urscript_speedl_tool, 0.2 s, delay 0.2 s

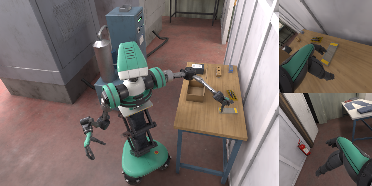R -363 1044 723, 69 61 -38, -46 -3 -89, 96, tips 15 -12 123, 21 106 124, 4 106 125, -13 107 122, -28 104 102. L 621 1175 1170, 9 100 -3, -73 4 -68, 83, tips 15 2 125, 24 -96 126, 6 -96 125, -10 -40 66, -21 -39 60. Base. Camera 1302, -6 63 78, 100 9 0

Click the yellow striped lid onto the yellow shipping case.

speedl(in_tool([0.000, 0.000, 0.000, 0.00, 0.00, 0.00]), a=5) # right
rq_move(0) # right
set_thumb([0.000, 0.000, 0.000]) # right
set_index([0.000, 0.000, 0.000]) # right
set_middle([0.000, 0.000, 0.000]) # right
set_ring([0.000, 0.000, 0.000]) # right
set_little([0.000, 0.000, 0.000]) # right
speedl(in_tool([-0.006, -0.091, 0.066, 0.12, 0.31, -0.63]), a=5) # left
rq_move(33) # left
set_thumb([0.000, 0.000, 0.000]) # left
set_index([0.000, 0.000, 0.000]) # left
set_middle([0.000, 0.000, 0.000]) # left
set_ring([0.000, 0.000, 0.000]) # left
set_little([0.000, 0.000, 0.000]) # left
set_base([0.000, 0.000, 0.00])
